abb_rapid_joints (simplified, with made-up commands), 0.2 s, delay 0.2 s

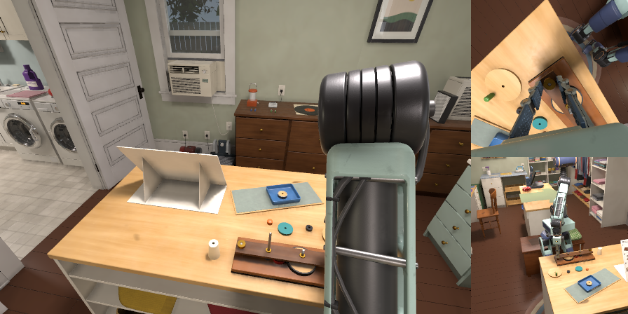R joints 0 28 -31 117 23 41 78, 412 -186 78, 0 1 -100, -83 56 0, 37. Torso joints 385. Base. Camera 10 131 685, 85 -4 -52, -4 -100 0
MoveAbsJ [0.0,28.1,-31.2,117.1,22.5,40.6,78.1], v10, fine, tool0;
g_MoveTo 37.2;
Set_torso [385.4];
Set_base [0.0,0.0,0.0];

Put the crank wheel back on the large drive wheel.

MoveAbsJ [-0.7,26.7,-32.0,117.1,21.5,41.9,78.7], v30, fine, tool0;
g_MoveTo 37.8;
Set_base [0.0,0.1,0.0];
